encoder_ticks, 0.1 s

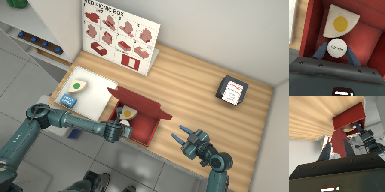R joints 22 42 -9 100 90 -78 131, 493 -222 160, 29 76 -58, -93 37 1, 40. L joints 59 19 -84 102 43 -91 86, 434 22 34, 31 3 -95, 9 -100 0, 61. Torso joints 488. Base. Camera 317 -143 967, 31 14 -94, 41 -91 0
2298,2528,1950,3184,3069,1159,3533,40,2720,2263,1095,3214,2534,1016,3026,61,488,0,0,2048

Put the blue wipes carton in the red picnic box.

2298,2528,1951,3184,3069,1160,3533,40,2745,2264,1123,3243,2565,973,3027,61,488,0,0,2048
